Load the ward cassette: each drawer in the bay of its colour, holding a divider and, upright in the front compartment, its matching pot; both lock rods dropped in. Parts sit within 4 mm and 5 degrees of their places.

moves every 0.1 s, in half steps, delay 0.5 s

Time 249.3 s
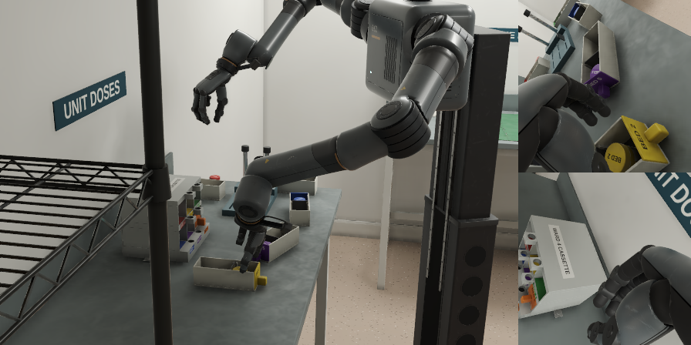C518 R466611718500600501415500447016t517530623i525563624m506563624r487541566e543525791 L492670617474597504481499402072t517498624i528410625m506409625r487460567e567577563

L466504460516506522500
L465508464516506522500
L473512471514504517500
L482514480511504513500
L491516489507502511500
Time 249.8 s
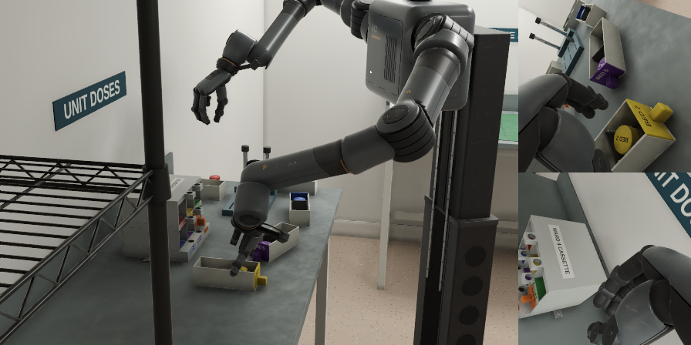C518 R466611718500600501415500447016t517530623i525563624m506563624r487541566e543525791 L488668613465593511479504402096t517510623i529398625m506396625r487460567e569579563

L496510496
hold
L500500498500500500500
hold
hold
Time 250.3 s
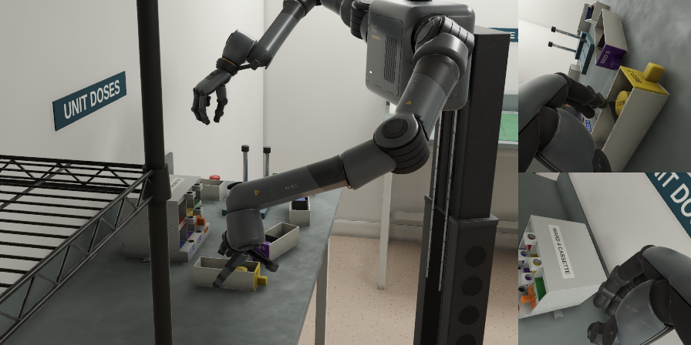C518 R466611718500600501415500447016t517530623i525563624m506563624r487541566e543525791 L480671605451583526472514405096t517510623i529396624m506396625r487460567e569586568

L500504502
L500510504
L500512504
L500512504
L500510502
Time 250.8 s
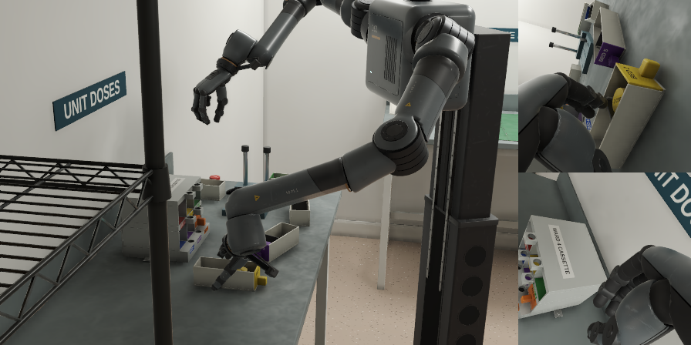C518 R466611718500600501415500447016t517530623i525563624m506563624r487541566e543525791 L480672604449582527472514405096t517510623i529396624m506396625r487460567e568587569

L500510500
L502506498
L504504498
L508502499
L510502499
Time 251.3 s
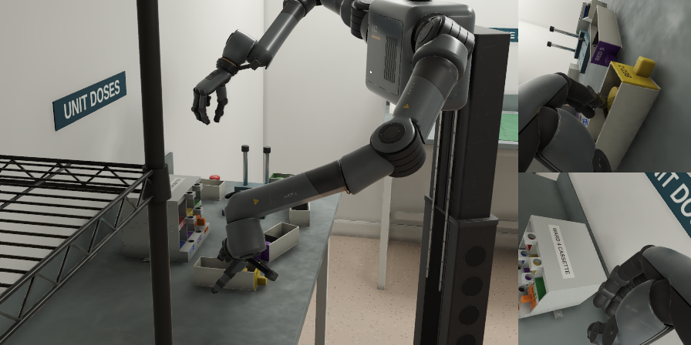C518 R466611718500600501415500447016t517530623i525563624m506563624r487541566e543525791 L480675605449582527472514405096t517510623i529396624m506396625r487460567e568589571

L510502499
L510502499i500502501
L508502499
L506502499
L504498498498502500500e499492492
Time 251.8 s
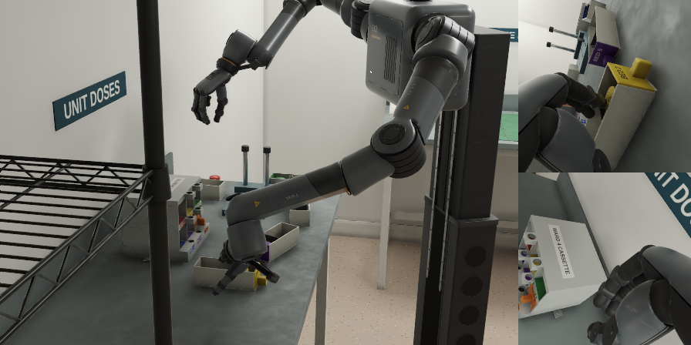C518 R466611718500600501415500447016t517530623i525563624m506563624r487541566e543525791 L481675605449582527472514405096t517510623i529395624m506396625r487460567e568589571

Re498496498 L502492498
L500484500
L500480500500500500500
L500486500i500499500
hold
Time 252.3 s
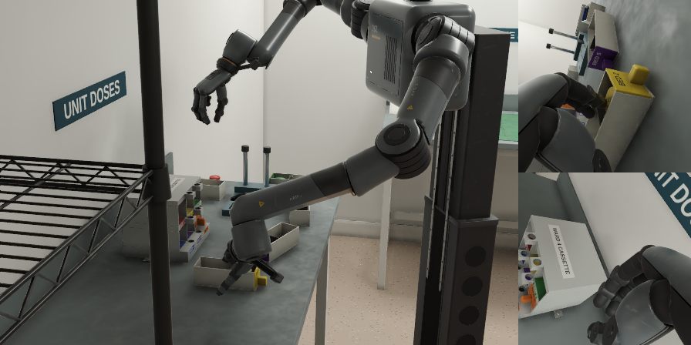C518 R466611718500600501415500447016t517530623i525563624m506563624r487541566e543525791 L483675605449582527472514405096t517510623i529396624m506396625r487460567e570589570

hold
hold
hold
hold
L502488502496498498500t500492501i500505500m500505500
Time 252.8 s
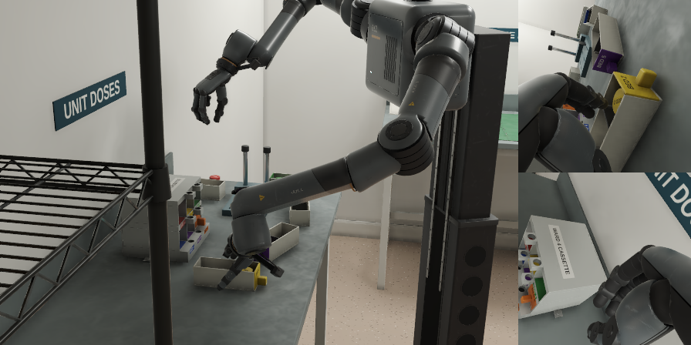C518 R466611718500600501415500447016t517530623i525563624m506563624r487541566e542525791 L483672605450582527472514405096t517510623i529396624m506396625r487460567e571587568

L503478506493498493500i499510500m500511500
L510472517489496487500t500493501i499510500m500512500
L519476528486494481500t500496500m500505500
R500500500 L528484539484494478500t500496500i500499499m500504500
L532492545482494478500i500500499
L530498543484494478500t499500500i500499500m500501500
L525504535486494481500t500495500i500503500m500503499r500500499e478480500
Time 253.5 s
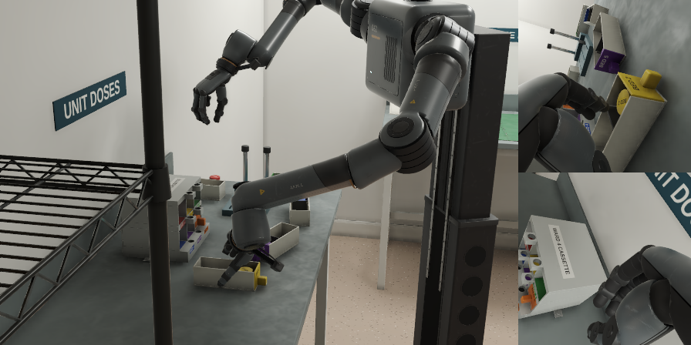C518 R466611718500600501415500447016t517530623i525563624m506563624r487541566e543525791 L483670605451584524473512404086t517504624i528403626m506401625r487460567e571585566

L516514522491496487500t500499500i500501500m500501500r500499500
L505520511t500496500i500503500m500502500r500500499
L502514504498500498500t500501500i500499500m500499501r500500501
Li500499500m500499500
L500500498t500501500
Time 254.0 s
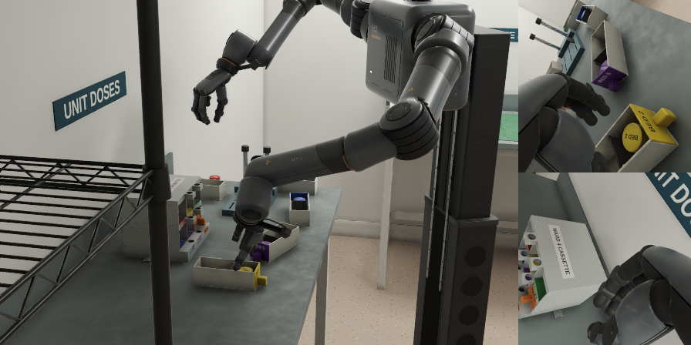C518 R466611718500600501415500447016t517530623i525563624m506563624r487541566e542525791 L490666615467594509480502402074t517499624i528408625m506409625r487460567e570577562

hold
L500502500
L500516500
L502530498
L502536498502500498500
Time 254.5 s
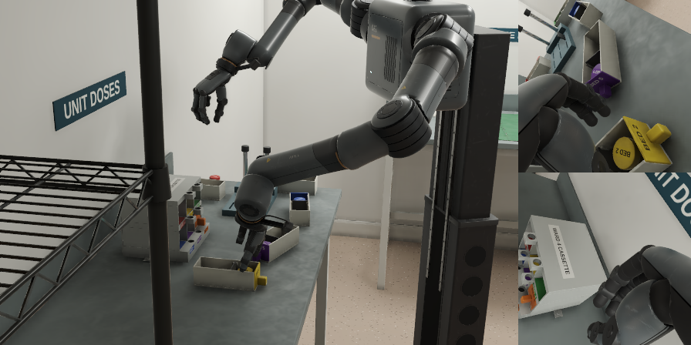C518 R466611718500600501415500447016t517530623i525563624m506563624r487541566e542525791 L492670617473596504482499402071t517497624i528409625m506409625r487460567e567576563

L502534496
L502522498
L500506500
hold
hold
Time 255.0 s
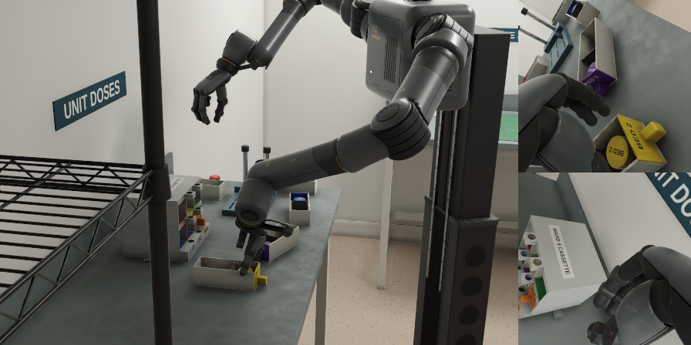C518 R466611718500600501415500447016t517530623i525563624m506563624r487541566e542525791 L493673617473596504482499402072t517497624i528409625m506409625r487460567e567579564

Lt500496500i500505500m500505500
hold
Lm500505500
Lt500497500i500505500m500505500
Lt500497500i500505500m500505500
Lt500497500i500505500m500505500
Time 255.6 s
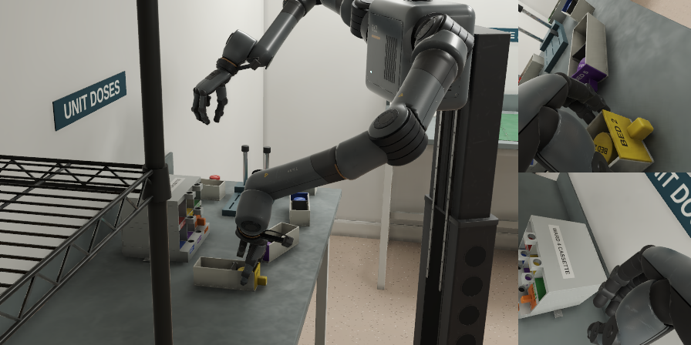C518 R466611718500600501415500447016t517530623i525563624m506563624r487541566e542525791 L493678617474596505482500402072t517497624i528409625m506409625r487460567e566581566

Lt500497500i500505500m500505500
Lt500496500i500505500m500505500
Lt500501500i500500499m500501500
Lt500491500i500503500m500503499r500500498
Lt501481498i499507499m500507498r500500497
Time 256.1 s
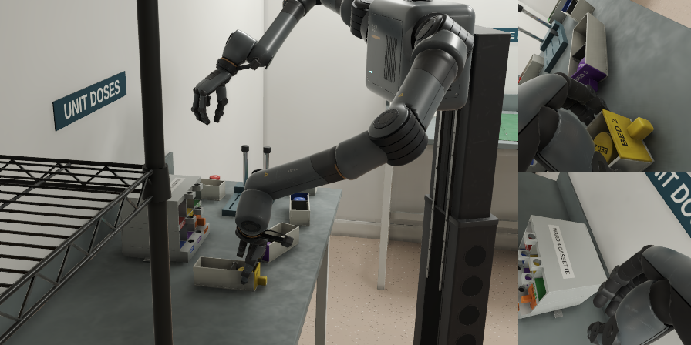C518 R466611718500600501415500447016t517530623i525563624m506563624r487541566e542525791 L493678617474596505482500402059t517492624i527417625m506417625r487460567e566581566

Lt501474496i499511499m500511497
Lt501477497r500500497
L500496500t501475496i499514498m500514497r500500497
L500486500t502476496r500500497
L500468502r500500497
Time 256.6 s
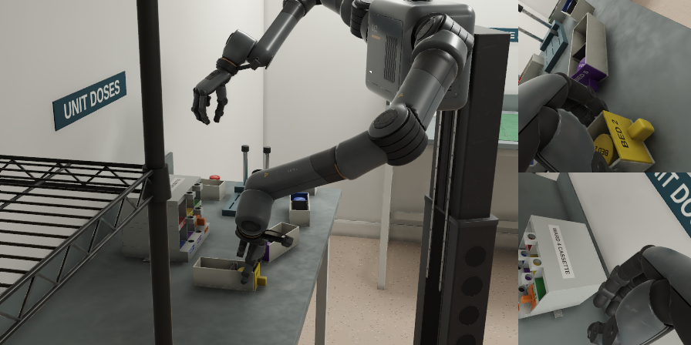C518 R466611718500600501415500447016t517530623i525563624m506563624r487541566e542525791 L493678617474596505482500402056t517492624i527420624m506420625r487460567e566581566

L501448506500498502500r500500497e504468476
L501430512500496502500e507456471
L503422530500494502500t502475496r500499498
L503420553500492502500
L503432573500494502500
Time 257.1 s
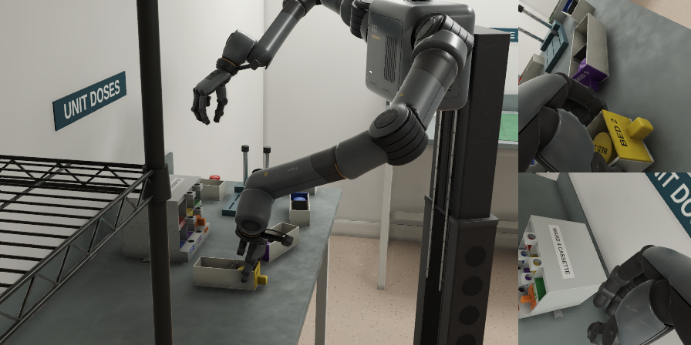C518 R466611718500600501415500447016t517530623i525563624m506563624r487541566e542525791 L493677617474596505482500402052t516489624i527421624m506420625r487460562e566581566

L501446591502494504500r500499499
L502462603502492504500
L504476607500492502500
L503486609500494502500
L504494607502494504500
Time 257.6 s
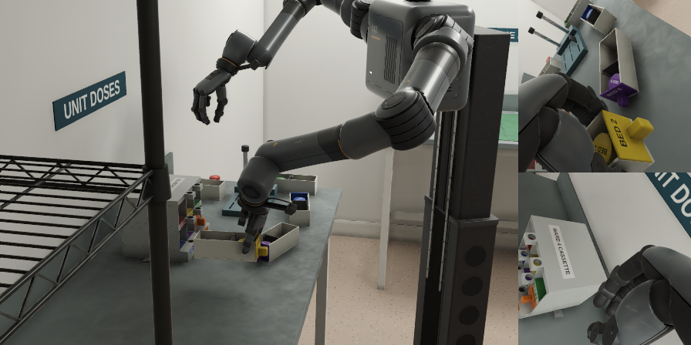C518 R466611718500600501415500447016t517530623i525563624m506563624r487541566e543525791 L493659623472596503486499401052t517490624i526421624m506421625r487459558e568571560

L504498599502494504500r500499499
L504502581500494504500
L502508559500494502500
L501518532
L501520512
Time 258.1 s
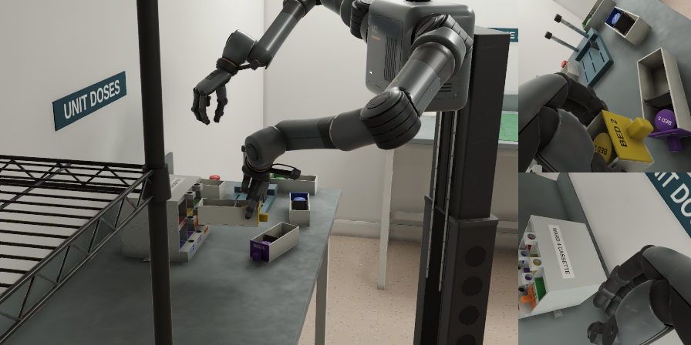C518 R466611718500600501415500447016t517530623i525563624m506563624r487541566e543525791 L493650650470595501492498400052t517490623i526421624m506421625r487458557e561574565

hold
L500502498502500502500
hold
L502498500
hold
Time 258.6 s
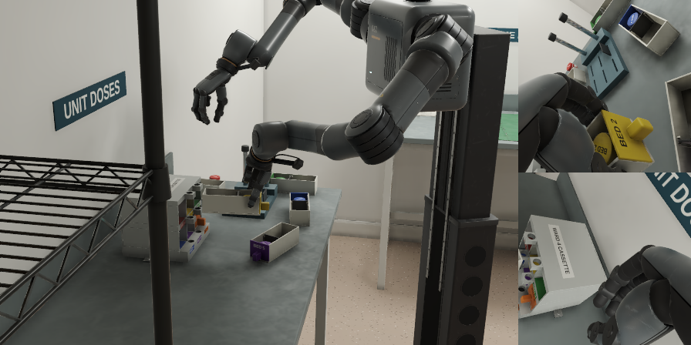C518 R466611718500600501415500447016t517530623i525563624m506563624r487541566e543525791 L494652669468595499497498400052t517490623i526421624m506421625r486457556e556584575

L500502500500500502500
L496506502500500504500t503475497
L496508502501500506500
L496506502501502508500
L496508502501502508500
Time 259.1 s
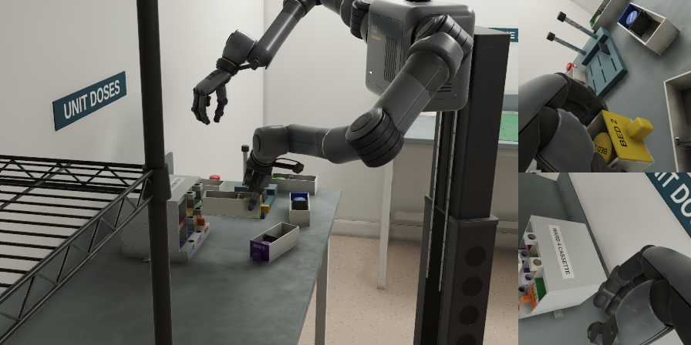C518 R466611718500600501415500447016t517530623i525563624m506563624r487541566e543525791 L494653669467595500497499400052t517490623i526421624m506421625r486457556e557585576

L496506502501500506500
L496506502502500504500
L492506503
L490504503500500500500
L486496501500500496500
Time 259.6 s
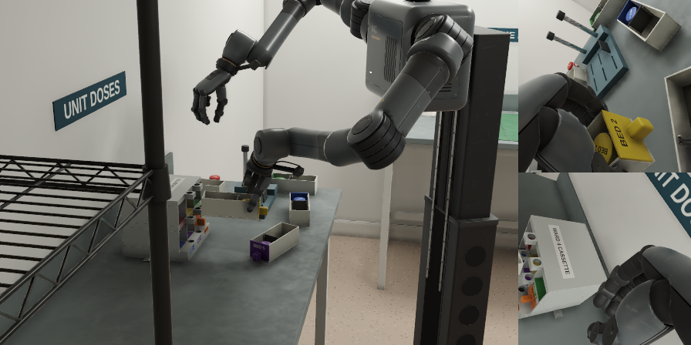C518 R466611718500600501415500447016t517530623i525563624m506563624r487541566e543525791 L493655670464593501496499400052t517490624i526421624m506421625r486457556e558587576

L486490499501500494500
L486488499499500492500
L486488499499500492500e473476505
L484486498501500492500
L484488500501500494500
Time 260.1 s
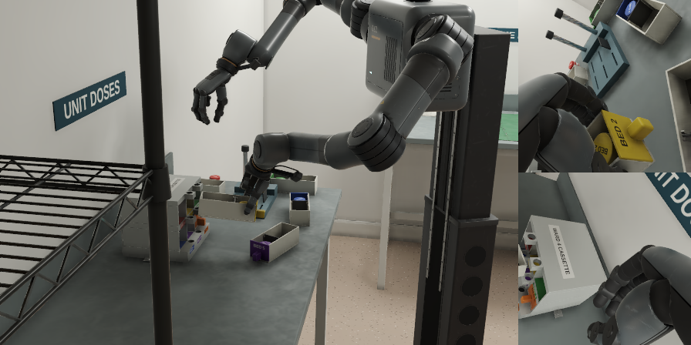C518 R466611718500600501415500447016t517530623i525563624m506563624r487541566e543525791 L491656670461592502496500400052t517490624i526421624m506421625r486457556e558588577

L484494502500500496500
L488498503
hold
L498498500
hold
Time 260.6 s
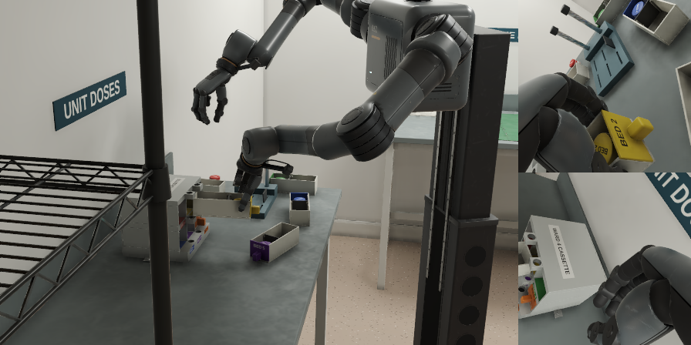C518 R466611718500600501415500447016t517530623i525563624m506563624r487541566e543525791 L487654670467595502496500400052t517490624i526421624m506421625r486457556e552583578

hold
L501502506498500500500
L499504510496502500500
L491502505498506500500
L484498496500510500500
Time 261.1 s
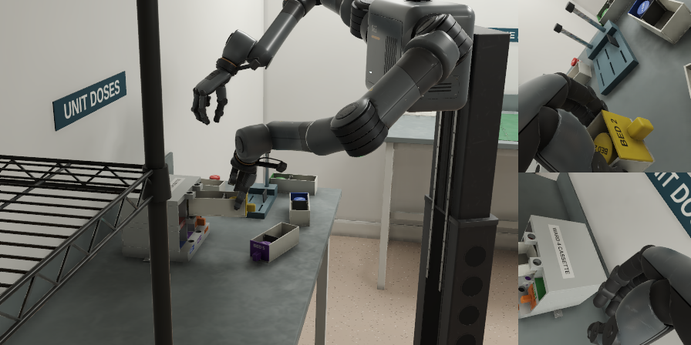C518 R466611718500600501415500447016t517530623i525563624m506563624r487541566e543525791 L485653671469595502496501400052t517490624i526421624m506421625r486457556e550581580

L481498488500512500500t500474496i499512499m500512497
L479498486500514500500
L477498486500514500500
L473496487500514500500
L464498494500510500500
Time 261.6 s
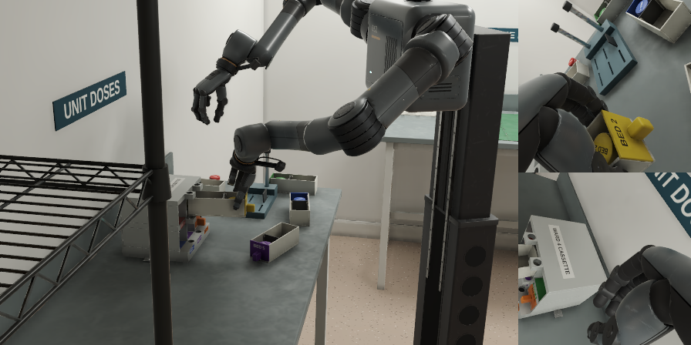C518 R466611718500600501415500447016t517530623i525563624m506563624r487541566e543525791 L484653672470595501494499400052t518490624i526421624m506421625r486457556e548581582

L455498504500506500500
L449500507
L449500509
L457500508
L469500507
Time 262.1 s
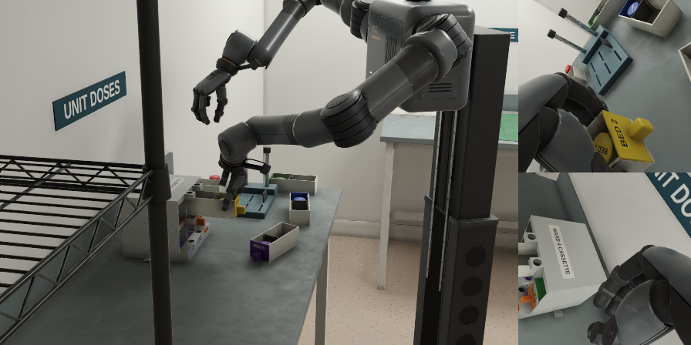C518 R466611718500600501415500447016t517530623i525563624m506563624r487541566e543525791 L478653668470595505482499402052t517490624i526421625m506421625r486457556e544578584

L485498505
L496498502
hold
hold
Lt502481498i499509499m500510498
